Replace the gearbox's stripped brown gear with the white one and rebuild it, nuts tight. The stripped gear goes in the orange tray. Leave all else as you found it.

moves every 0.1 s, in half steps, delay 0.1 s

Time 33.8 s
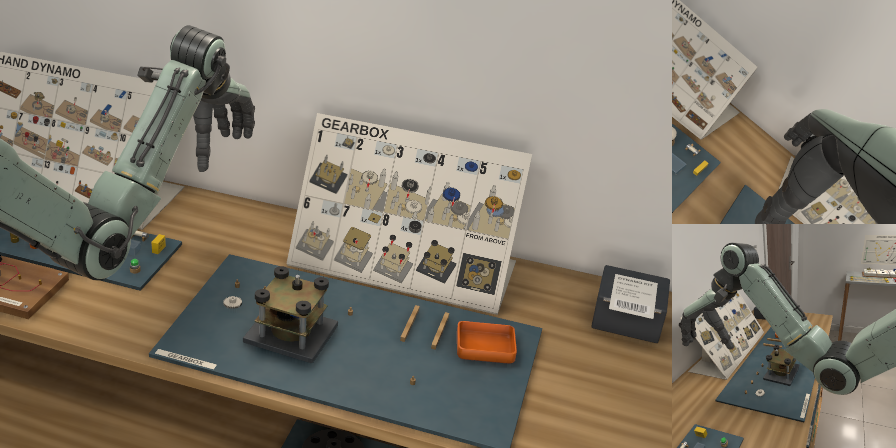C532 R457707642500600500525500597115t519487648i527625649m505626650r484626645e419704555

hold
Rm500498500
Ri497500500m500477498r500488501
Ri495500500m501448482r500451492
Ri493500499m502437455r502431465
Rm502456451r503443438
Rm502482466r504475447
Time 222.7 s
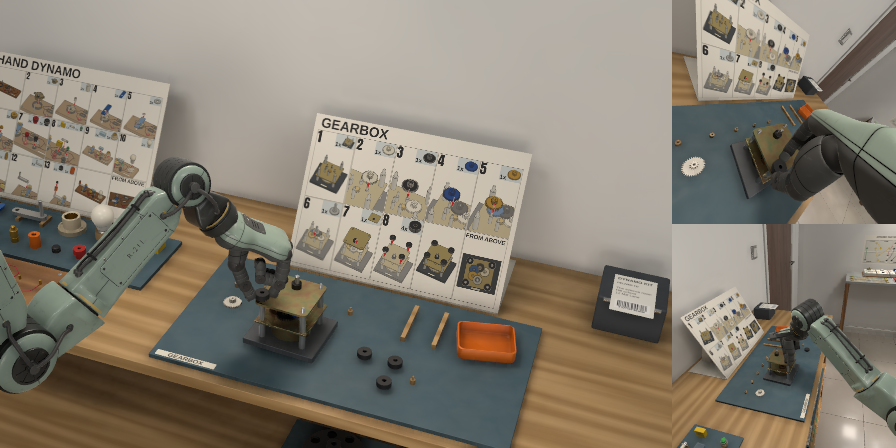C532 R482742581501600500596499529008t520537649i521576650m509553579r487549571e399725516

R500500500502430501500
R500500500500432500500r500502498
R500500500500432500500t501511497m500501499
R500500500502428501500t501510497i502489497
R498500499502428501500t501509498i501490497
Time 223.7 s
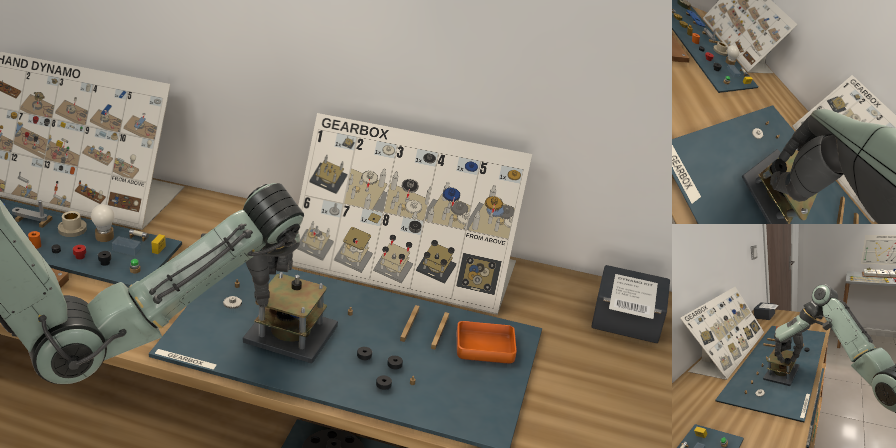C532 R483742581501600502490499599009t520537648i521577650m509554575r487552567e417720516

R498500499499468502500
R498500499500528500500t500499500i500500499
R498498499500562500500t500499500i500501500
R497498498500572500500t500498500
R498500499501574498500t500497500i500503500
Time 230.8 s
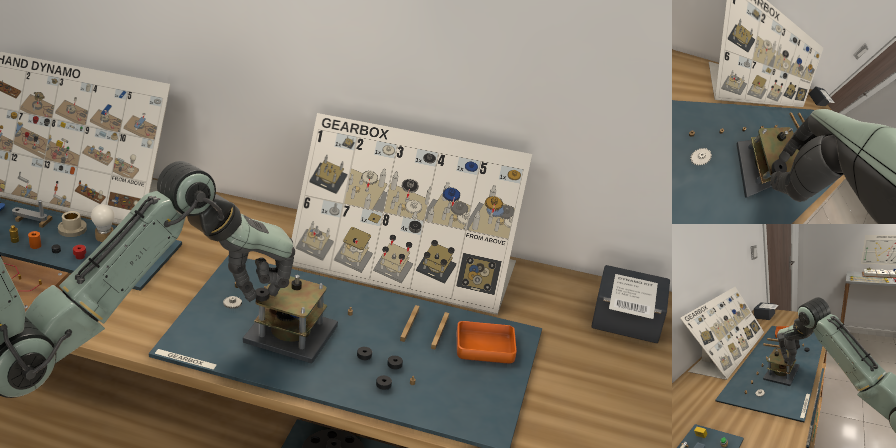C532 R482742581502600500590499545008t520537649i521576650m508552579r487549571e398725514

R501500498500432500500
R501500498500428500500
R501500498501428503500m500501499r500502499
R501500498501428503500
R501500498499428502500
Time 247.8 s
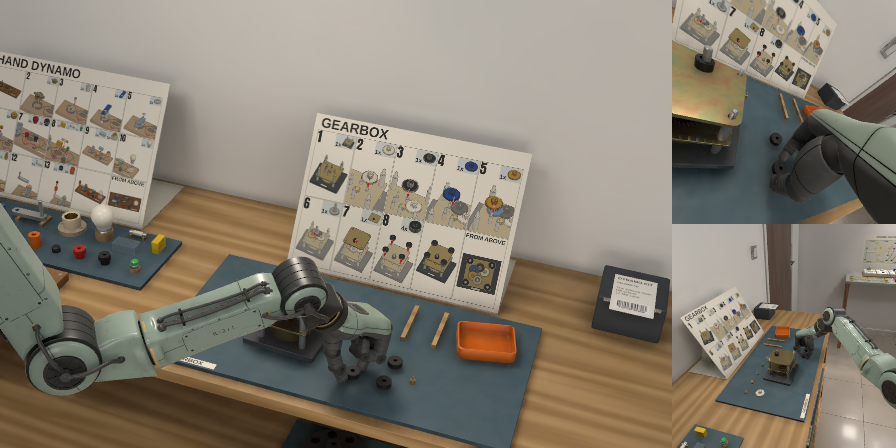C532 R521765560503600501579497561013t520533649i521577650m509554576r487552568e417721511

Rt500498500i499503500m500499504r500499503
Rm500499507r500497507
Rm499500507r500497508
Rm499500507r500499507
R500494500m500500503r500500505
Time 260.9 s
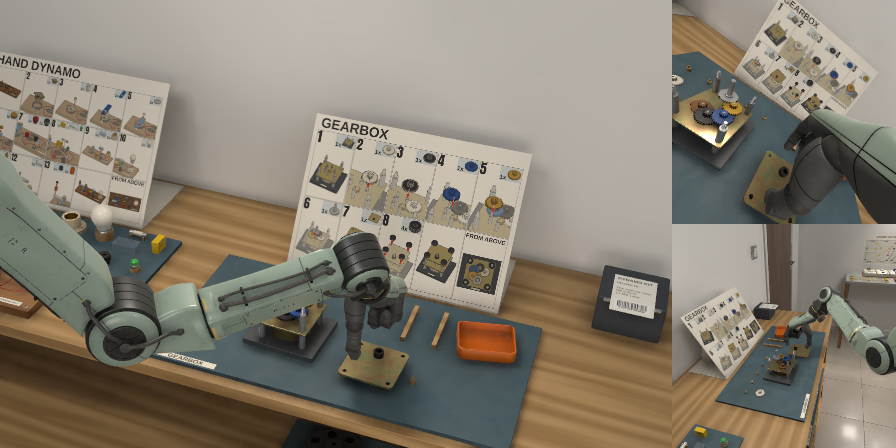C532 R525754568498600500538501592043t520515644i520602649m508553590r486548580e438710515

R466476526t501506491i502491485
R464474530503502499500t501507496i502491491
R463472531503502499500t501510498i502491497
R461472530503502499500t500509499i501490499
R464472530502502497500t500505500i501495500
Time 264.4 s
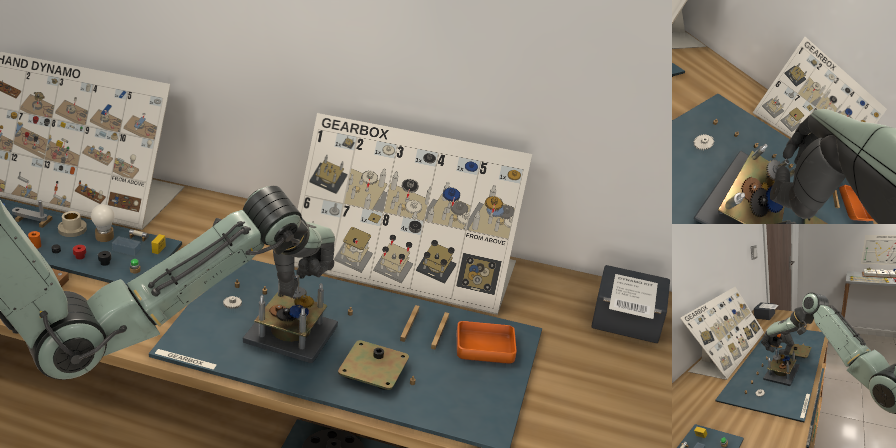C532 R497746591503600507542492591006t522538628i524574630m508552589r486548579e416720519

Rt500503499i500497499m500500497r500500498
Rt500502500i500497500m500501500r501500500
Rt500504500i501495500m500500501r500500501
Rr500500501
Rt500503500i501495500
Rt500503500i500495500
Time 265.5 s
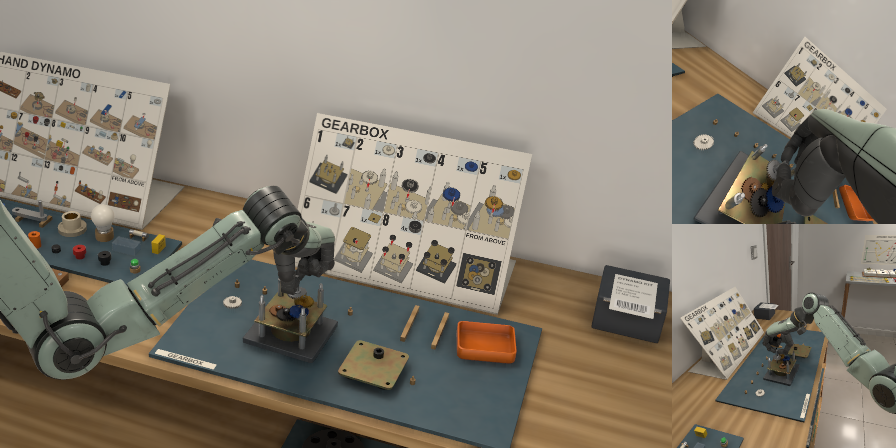C532 R497746591503600507542492591000t522543628i525567630m508552589r487549579e416720519

R499492502t500506498i500495498m500500496r500500496
R497486501m500500496r500500497
R498480499i501495498m500500496r500500497
R501478498t501505498m500500496r500501497
R502478501
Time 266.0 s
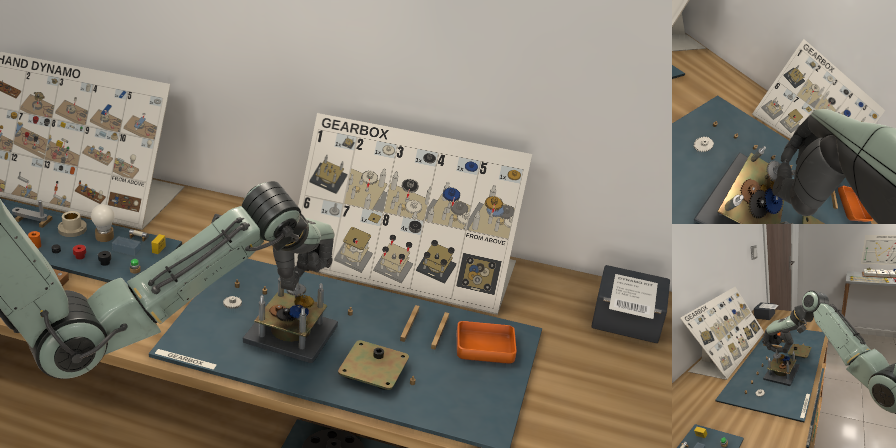C532 R497744591503600507542492591000t522544628i525566630m508552582r487549573e417720519

R500482500m500500496r500501497
R500490500
R500496500m500501497r500501497
hold
hold
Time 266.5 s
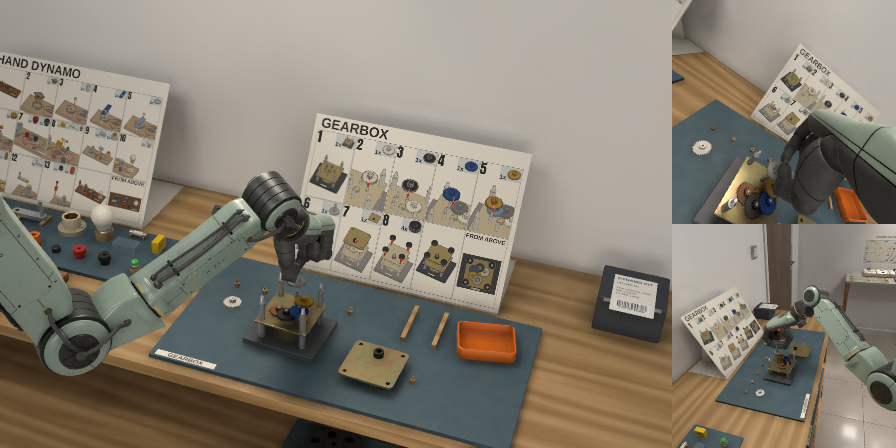C532 R497740591503600507542492591000t522544628i525566630m508553576r487550569e418719520

R501498491500504500500m500501500r500501499
R500496477502506501500
R499494455502510501500
R499494434500514500500
R500494426500516500500
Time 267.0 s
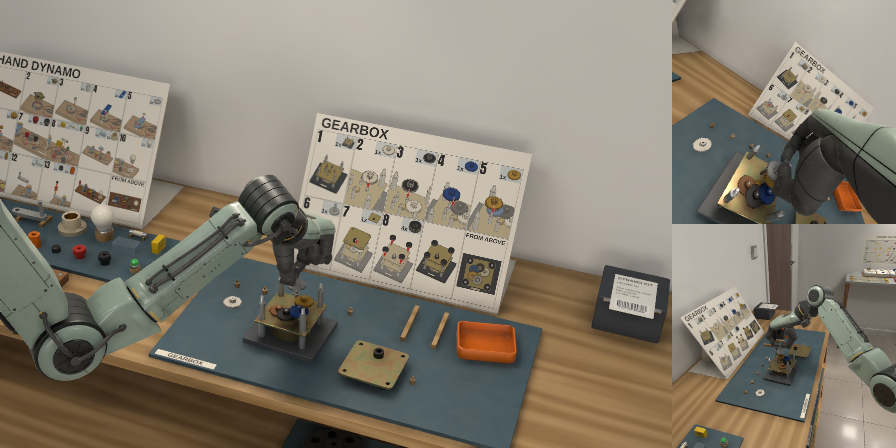C532 R497739586503600508546492588000t522544628i525566630m508554576r487551567e416720517

R500496426500518500500
R502504438500516500500
R501520452500514500500
R499546458500516500500
R499566458500520500500
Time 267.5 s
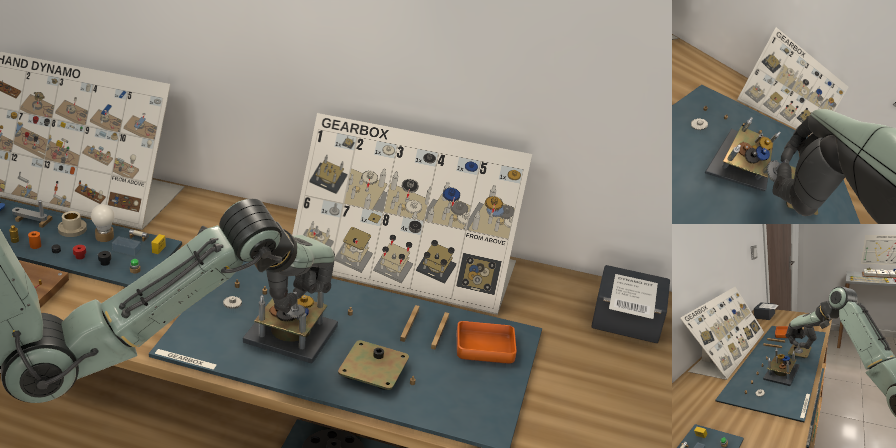C532 R497740568505600508559491580000t522544628i525566630m508554576r487552567e408724510

R500578461502520501500
R500580465500520500500
R499568478500514500500
R500548493
R501532498
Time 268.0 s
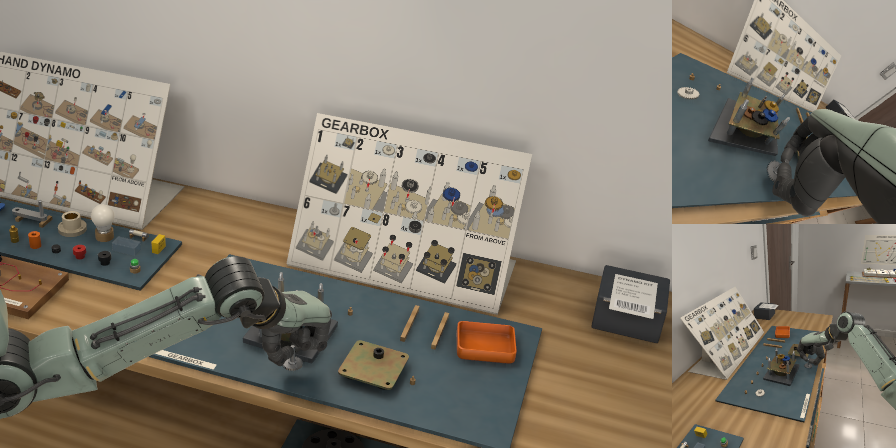C532 R497760558505600508572491569000t522544628i525566630m508554576r487552567e396726504

R498520499
R498508499
R499502502
hold
hold
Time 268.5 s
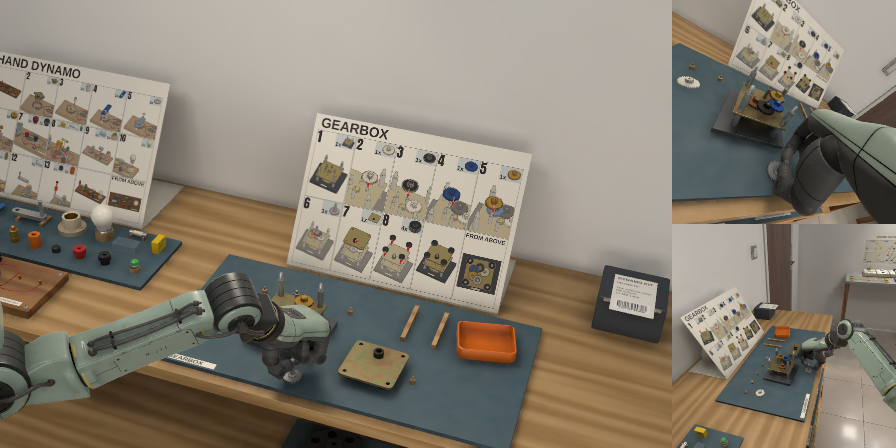C532 R497765558505600508572490569000t522544628i525566630m508554576r487552567e395726504

Rt501503499i501496498
Rt500501499i500499499
Rt500499500i500501500
hold
Rt500499500i500501500
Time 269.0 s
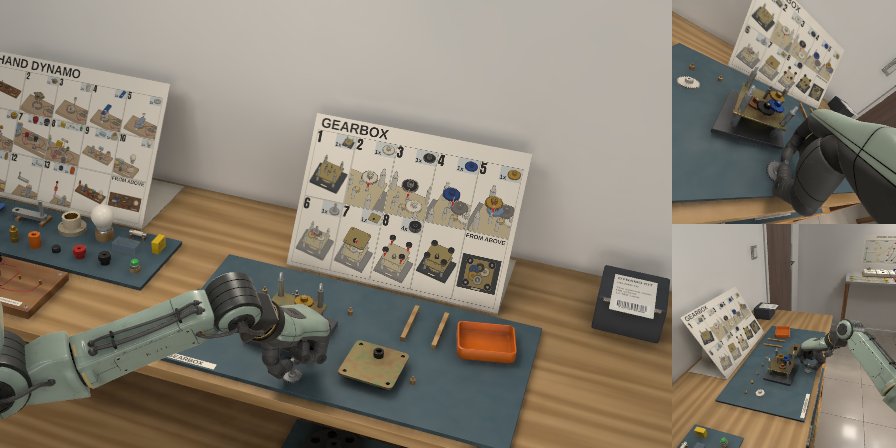C532 R497765558505600508572490569000t522543628i525567631m508554576r487552567e395726504

hold
Rt500497500i499503500
Rt500494500i499508500m500499504r500499504
Ri499507500m500498508r500498506
Rt500498501m500498509r500499506
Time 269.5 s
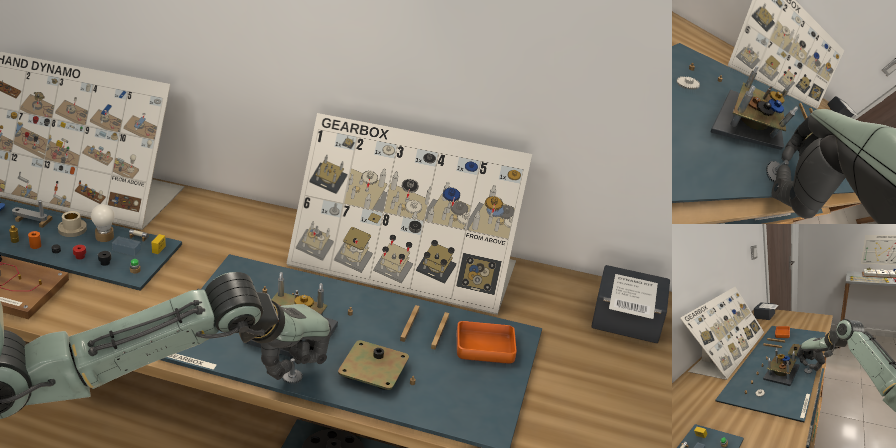C532 R497765558506600508572490569004t522540628i524571631m508554577r487551568e395726504

R500498500m500500507r500499507
R500490500m500500505r500499506
R500480500i500499500m500500504r500499505
R500460504497496498500t500501500
R500442512495490497500
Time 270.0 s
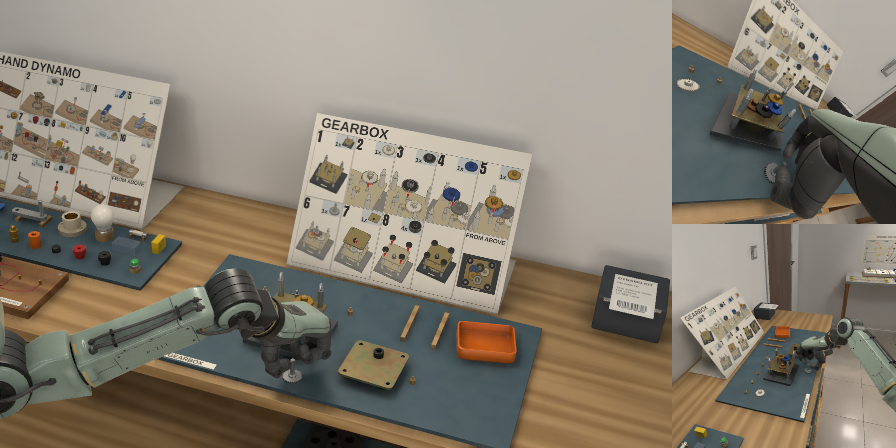C532 R497763558506600508572490569007t522537629i524575631m508552588r487549579e395726504

R501434522493486496500
R503436530492484493500
R502450536491484495500
R503468546493486496500
R506484564491484495500
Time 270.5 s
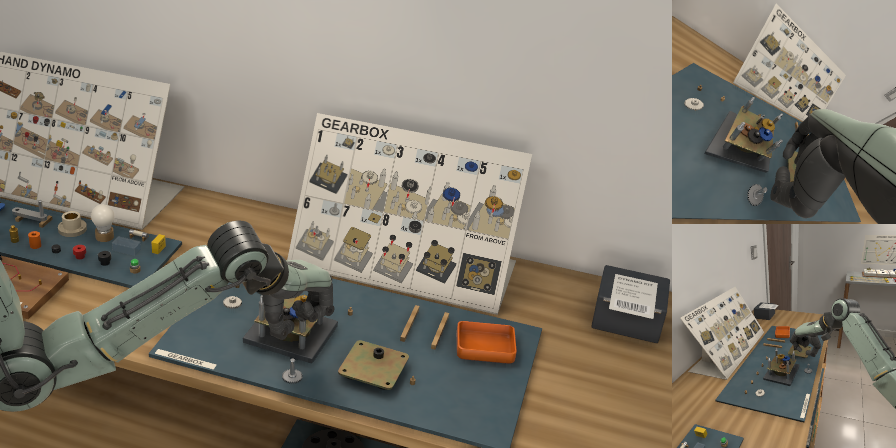C532 R498747565510599502562492578006t522538629i524575631m508552589r487549580e403725508

R507494579490480494500
R505500577491480492500
R504504568494484494500
R503502546496490495500
R503502527498494496500
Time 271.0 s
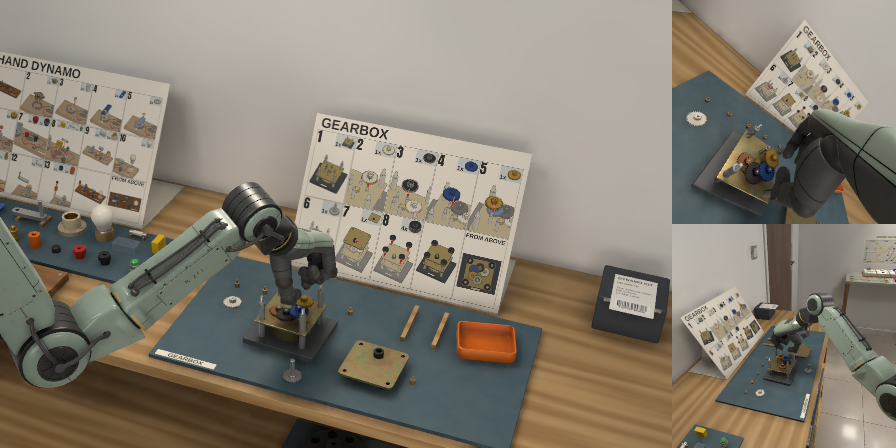C532 R500745584516599496548496588006t522538629i524575631m508552589r487549580e412722517

hold
R499500502
hold
hold
hold
hold
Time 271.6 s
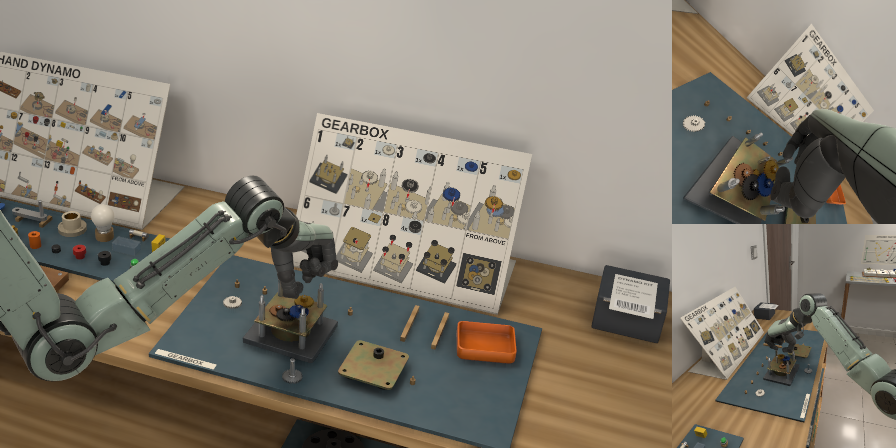C532 R500745587517598495546496589006t522538629i524575631m508552589r487549580e413721519

hold
R501506498500498500500t500502500i500498500
R501514498t501501499i501497499
R500520500i500498500
R500522500502500501500i500499500
R500518500t500502499i500498499m500500499r500500499
R500514500t500499501i500499500m500501500r500499500
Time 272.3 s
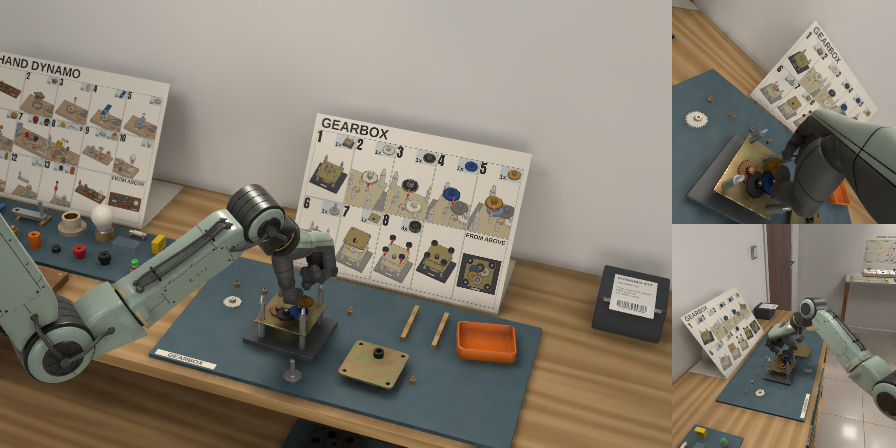C532 R500749587517598495545496589003t523539628i524572631m508552589r487549580e412722518

R500508500t500501501i500501500r500500501
Rm500500501r500500501
hold
Rt499503500i500496500
Rt499505500i500495500
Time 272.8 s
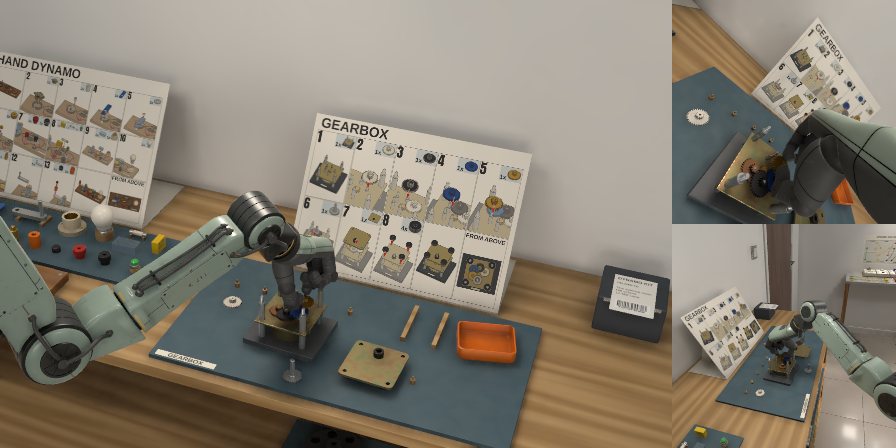C532 R500751587517598496545496589003t523541629i524573630m508552590r487548580e411722518

Ri501495500
Rt500504500i500495500
Rt500499500i500499500
Rt501501498i501498498m500500499r500500499
Rt501503497i501496497m500500496r500500496
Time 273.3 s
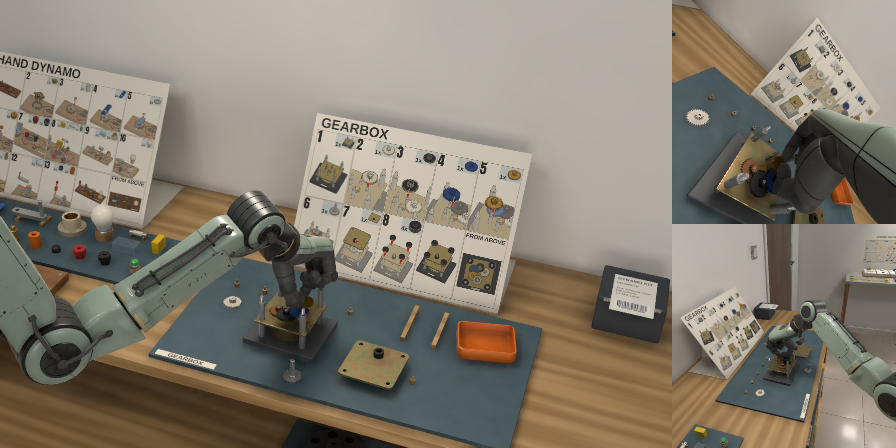C532 R500751587517598496545496589000t522544629i524568631m508552590r487548580e411722518

R500500500t501505497i501495497
R500496500m500500496r500500496
R500492500m500500496r500500497
R500486500m500500496r500500497
R500482500m500500496r500500497
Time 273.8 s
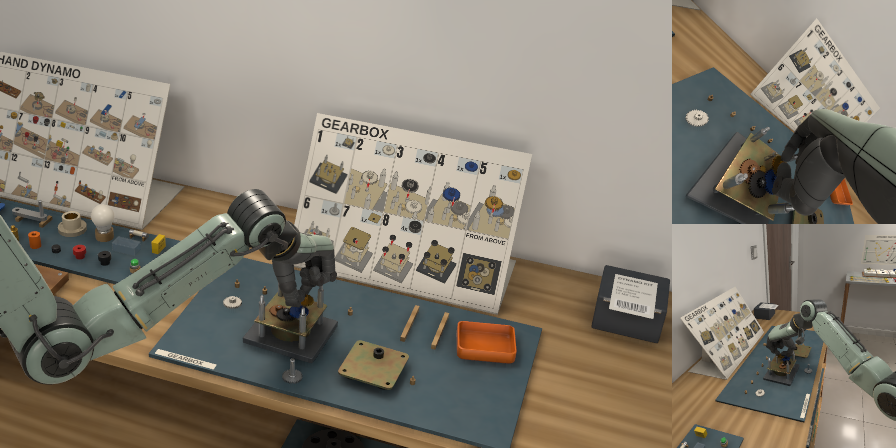C532 R500750587517598496545496589000t522544628i525568631m508552583r487548574e412722518

R500480500m500500496r500501497
R500476500m500500496r500501497
R500478500
R500484500m500501497r500501497
R500490500
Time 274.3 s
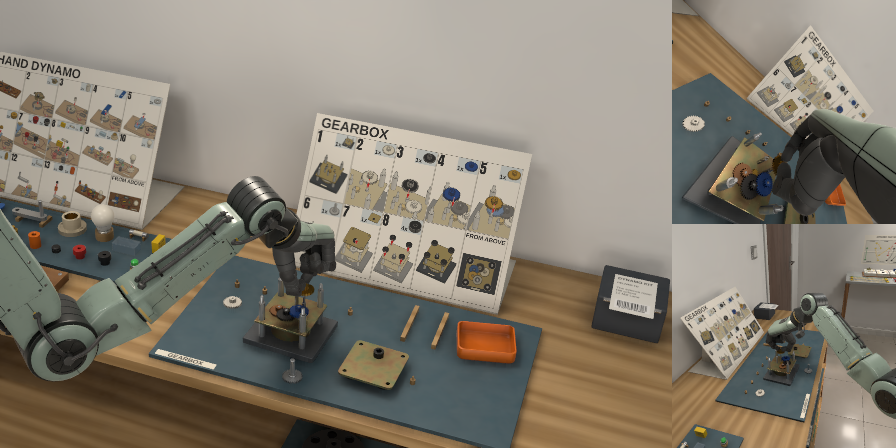C532 R500745587517598496545496589000t522544628i525568631m508552578r487550570e413721519

hold
Rm500501500r500502499
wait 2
R490498501500504500500
R477496500500508500500
R457496498500514500500
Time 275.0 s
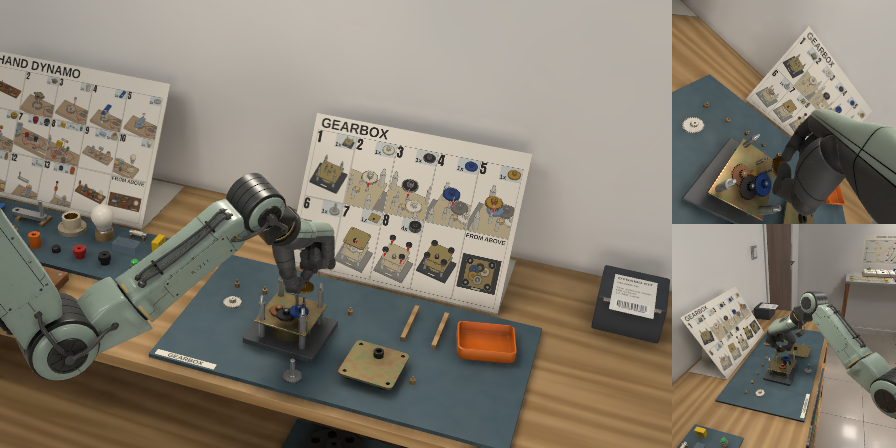C532 R500743587517599496546496589000t522544628i525568631m508554576r487552567e413721519

R441494498500520500500
R431492499498524499500
R433494500497526501500
R449498500499518502500
R465504500500512500500
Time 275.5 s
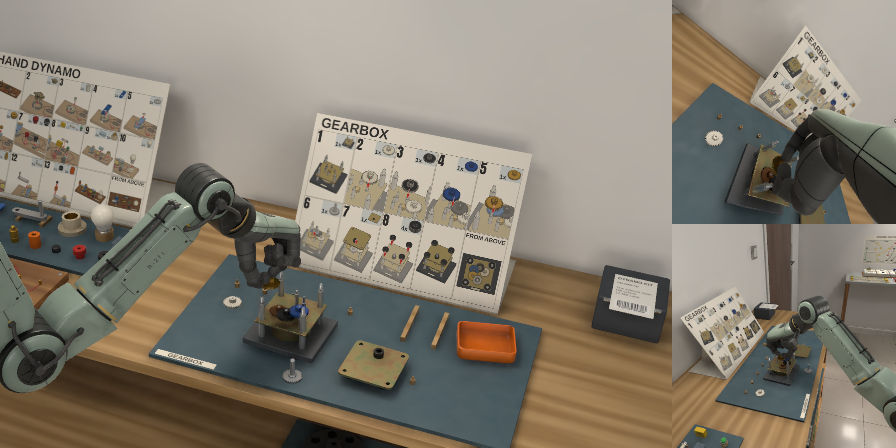C532 R484742587516598492563497578000t522544628i525568631m508554576r487552567e401725515

R469518498500512500500
R463532499500518500500
R451550501499526502500
R442566500499532502500
R449572500500532500500
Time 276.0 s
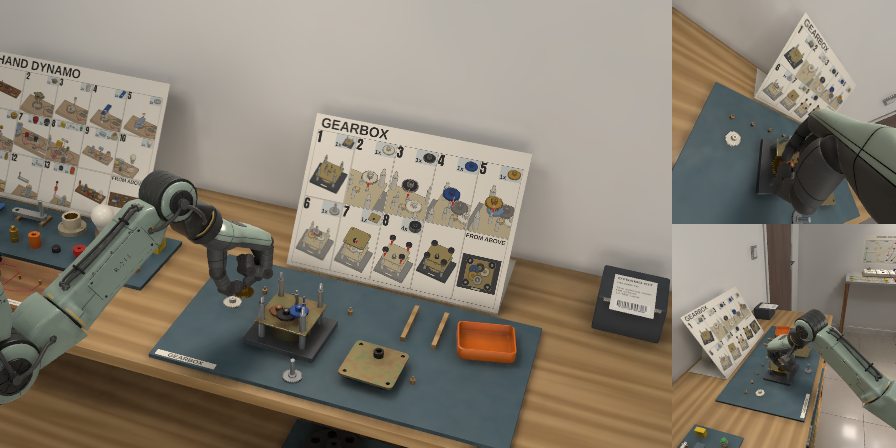C532 R473749586514598489575497566000t522544628i525568631m508554576r487552567e392726510

R462570498500528500500
R478558498500516500500
R493544500
R500528500
R500518500
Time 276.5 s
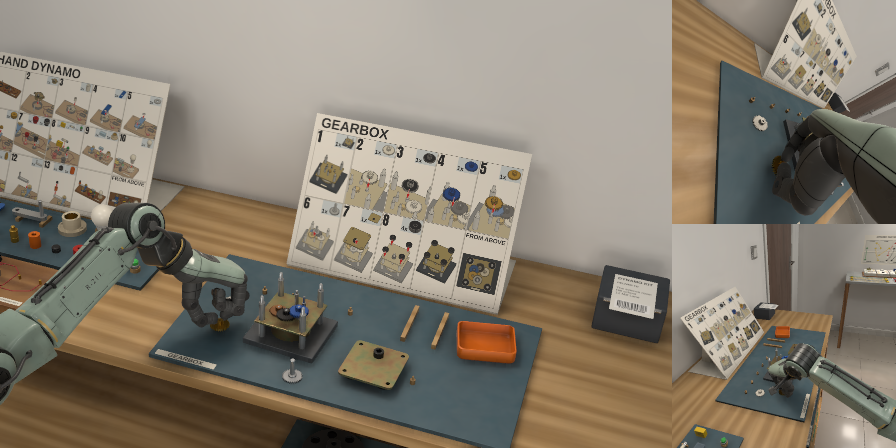C532 R464766586511598487587497550000t522544628i525568631m508554576r487552567e386727505

hold
hold
hold
Rt500503499i500497499
Rt501500500i500499500
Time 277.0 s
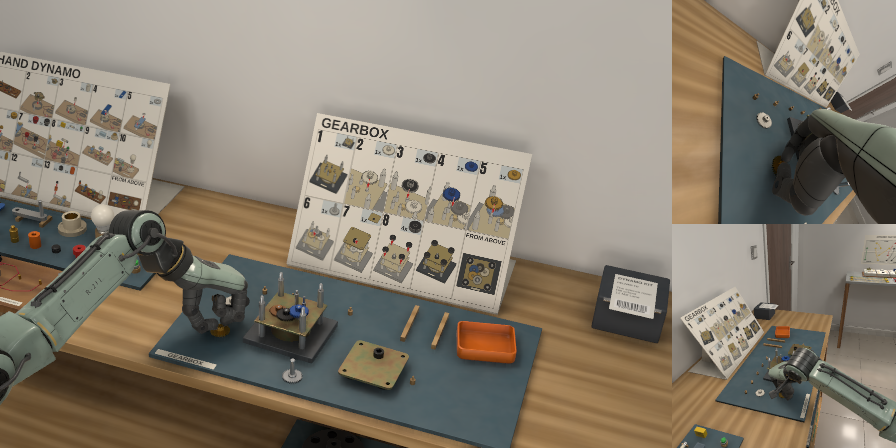C532 R464768586511598487587497550000t522544628i525568631m508554576r487552567e386727504

Rt500499500i500501500
hold
Rt500498500i500502500m500500501r500500501
Rt500496500i500505500m500499506r500498505
Rm500498509r500499506
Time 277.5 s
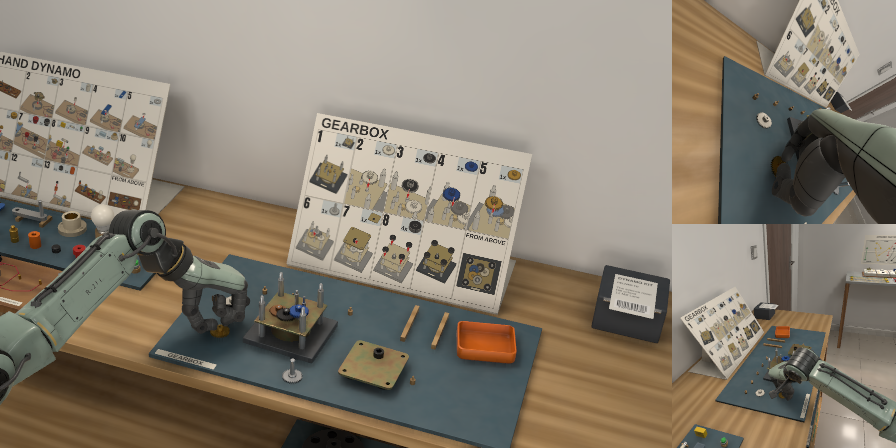C532 R464768586511598487587497550000t522543628i525569631m508554577r487552568e386727504

Rm500498509r500499506
Ri499501500m500500507r500499506
Rr500498505
R500496500r500498504
R500486500
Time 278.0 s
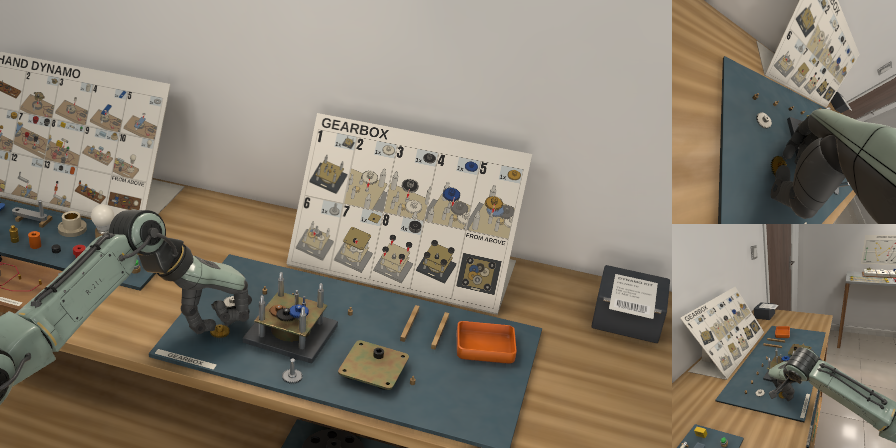C532 R464768586511598487587497550004t522539628i524573631m508553589r487549578e386727504

R503470499500506500500t500499500i500501500m500500501
R510452499500512500500
R517446499500518500500
R520448498500520500500
R524456498500520500500
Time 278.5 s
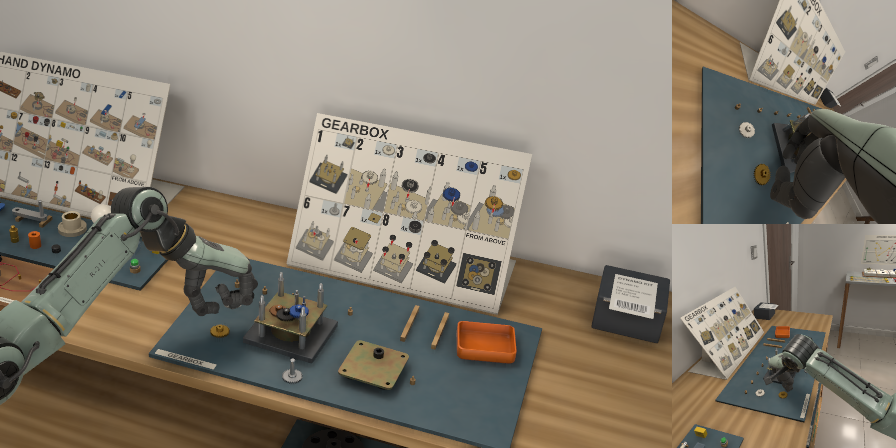C532 R466757586510599486591496541005t522539628i524574631m508553589r487548579e389727508

R530466497497518501500
R543470495497518501500
R560466494500524500500
R573466490500530500500
R578472490500532500500
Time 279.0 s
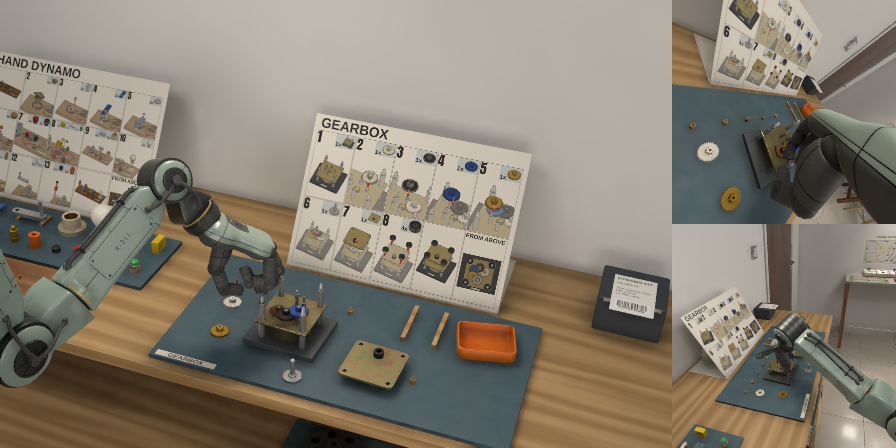C532 R478747584506599484598497520006t522539628i524574631m508553589r487548579e397725518

R574484493498530499500
R568498491498528499500
R553504492498522499500
R535502495499512497500
R518502497501506498500
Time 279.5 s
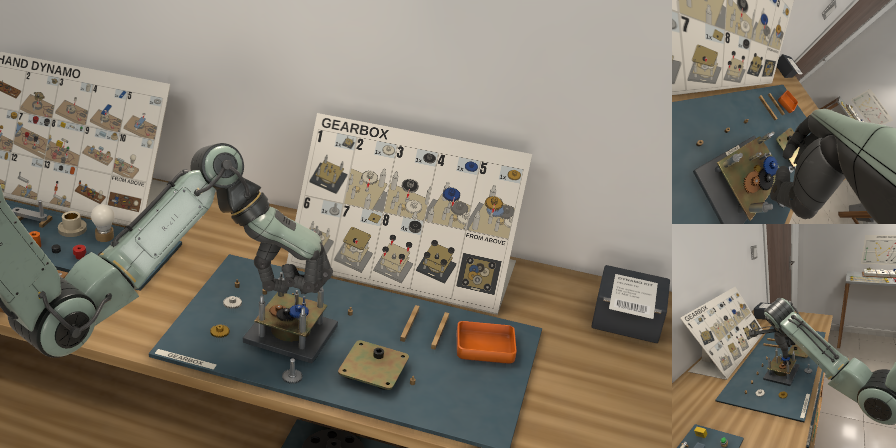C532 R496745582502598482600498495006t522539628i524574631m508553589r487548579e410719529

R505500499
hold
hold
hold
hold
hold
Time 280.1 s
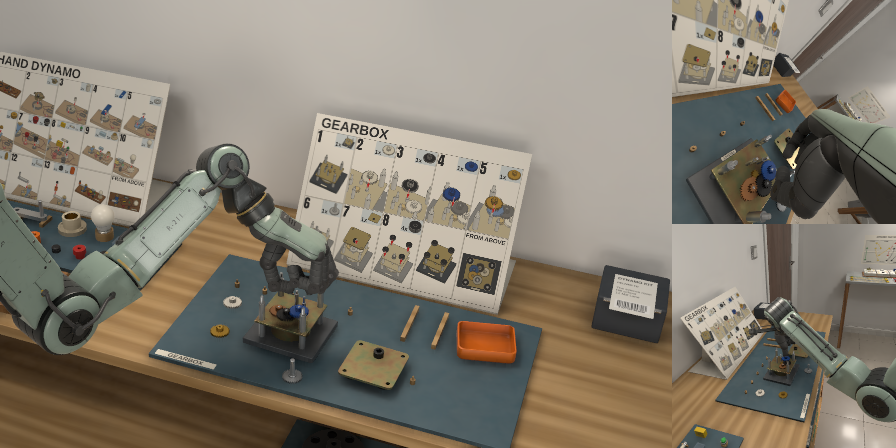C532 R498745581502598483600497494006t522539628i524574631m508553589r487548579e411719530

hold
R499508502t500501500i500499500
R501518503t500503499i500497499m500500499r500500499
R501526503t500501500i500499500m499500500r500500501
R500530500t500502499i500498499m500500499r500500499
R500524500t500499501i500499500m500500501r500500501
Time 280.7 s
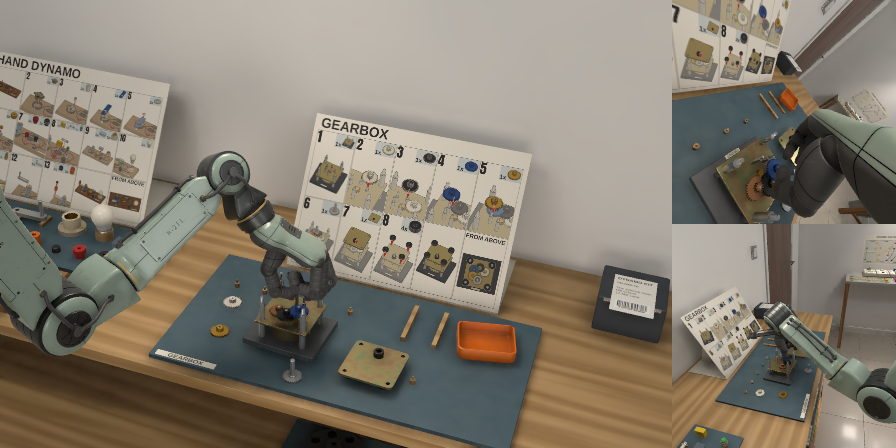C532 R498750582502598483600497494003t522540628i524573630m508553589r487548579e410719530

R500518500t500499500
Rt500502499i500497499m500500498r500501499
Rt500500501i500501500m499500500r500501500
Rt500501501i500499501m500500501
R498500499t500503501i501496501r500499501
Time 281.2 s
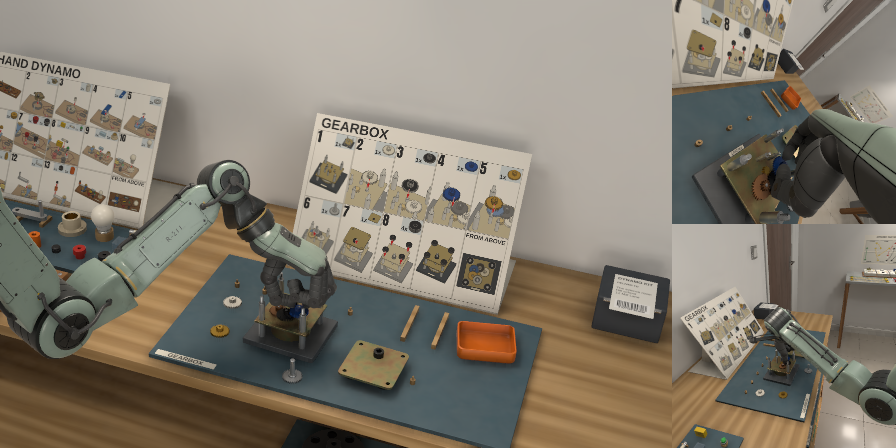C532 R498753582502598483600497494002t522541628i524571630m508552589r487549579e410720529

Rt500505500
Rt500505500i501495500
Rt500504500i500499500
Rt500500499i500498499
Rt500502497i500496497m500500497r500501498
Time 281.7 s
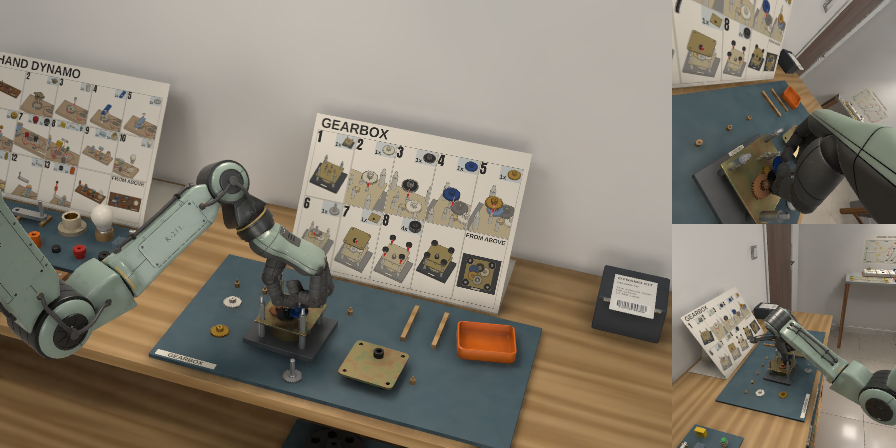C532 R498753582502599483600497494000t522545630i525568632m508552590r487548580e409720529

Rt501504497i501493496m500499496r500500496
Rt501505497
R500494500m500500496r500500496
R500488500t501504499i501495498m500500496r500500497
R500482500t500502499i500497498m500500496r500500497
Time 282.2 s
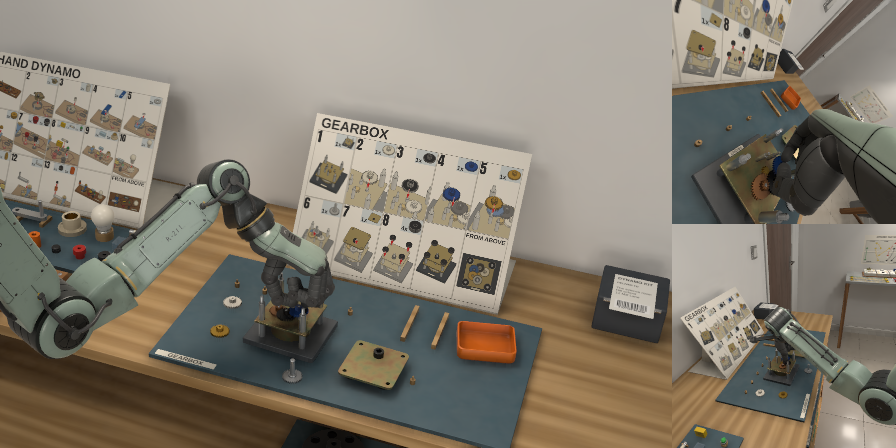C532 R498752582502598483600497494000t522544628i525567631m508552584r487548575e410720529

R500478500m500500496r500501497
R499474502m500501498
R499470502t500503499r500502499
R500474500
R501484498
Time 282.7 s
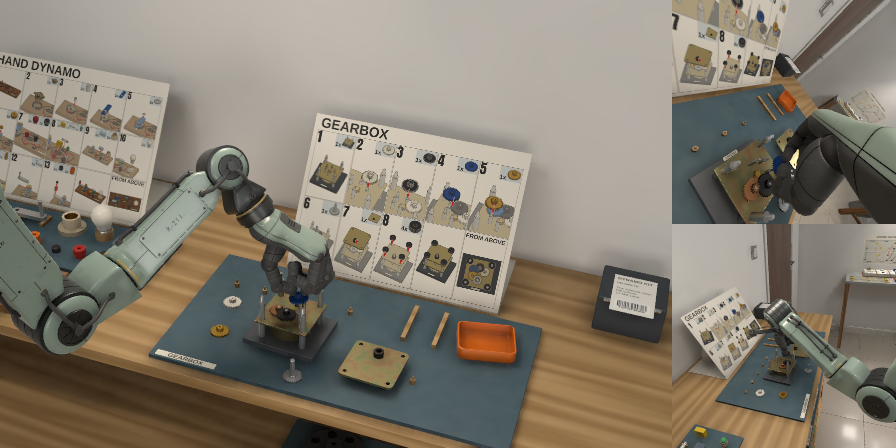C532 R498745582502599483600497494000t522543629i525567631m508553580r487550571e411719530

hold
R500498500
hold
hold
R494498494
R486496485499498502500
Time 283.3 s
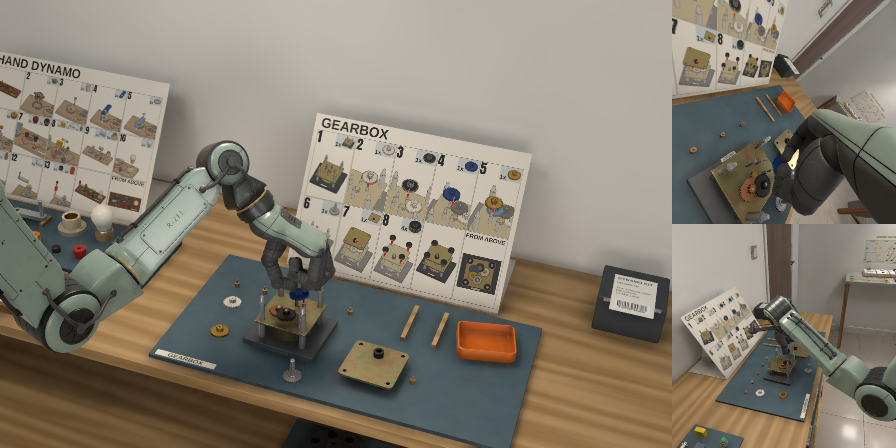C532 R498744582502598483600497494000t522543629i525567631m508553580r487551571e411719530

R474498473499494502500
R464504462501492503500
R456518453500490504500
R452534448499488506500t500504498
R455552450499486506500
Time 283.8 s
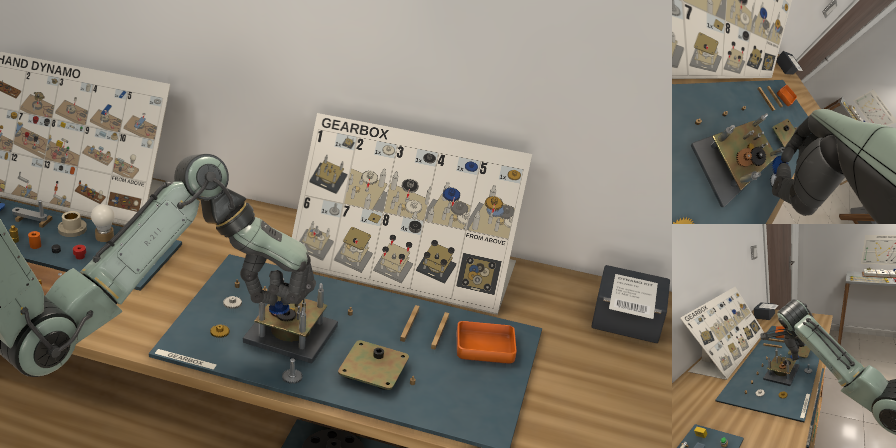C532 R488746572501598483600499501000t522543629i525567631m508553580r487551571e404723522

R461566456499486506500i501496499m500500499r500500499
R468570467499488506500i501496498m500501498r500500498
R478564478500490504500m500501497
R488550488t500503498i500498498m500500499
R496538495i500498499m500499501r500500501
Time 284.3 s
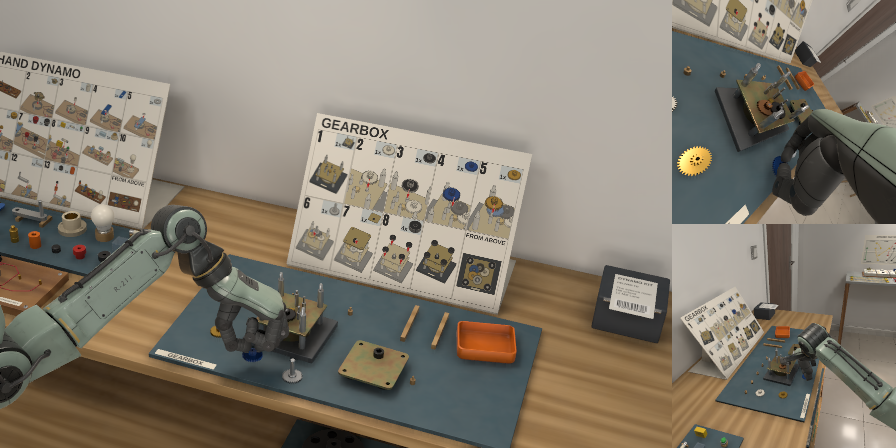C532 R479763563498598482599505512000t522544629i525567631m508554578r487551569e391727508

R498526499m500499502
R500516500m500500502r500500502
R502508501
hold
R500500500
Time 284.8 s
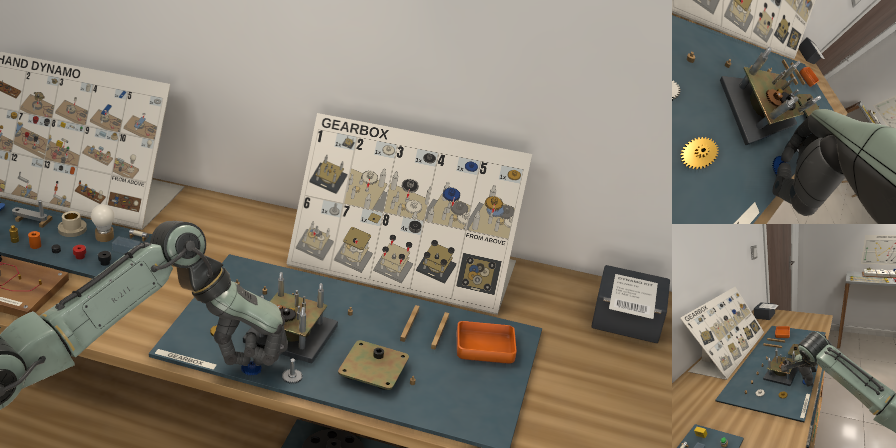C532 R479769562498598482599505512000t522544628i524568631m508553580r487551571e390727506

hold
Rt500502499
Rt500501500i500499500
Rt500499500i500501500
hold
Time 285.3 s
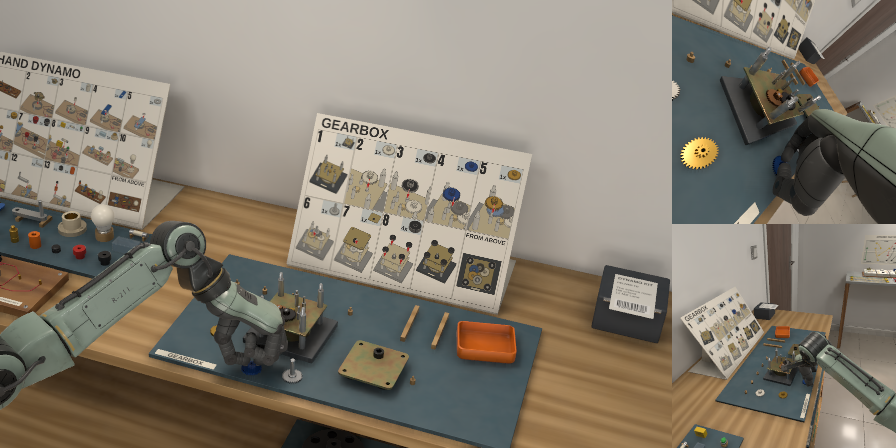C532 R479769562498598482599504512000t522544628i524568631m508553580r487551571e390727506

Rt500498500i500502500
Rt500496500i499505500m500500503r500499503
Rm500499506r500498505
Rm500500507r500499506
Rm500500503r500499505
